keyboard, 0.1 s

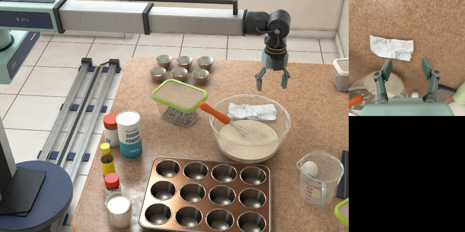R 295 977 1351, 0 100 0, 99 0 13, 72. Base. Camera 1988, -2 63 78, 100 3 0

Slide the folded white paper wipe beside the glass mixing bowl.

> a8 r11 w15 e1 z19
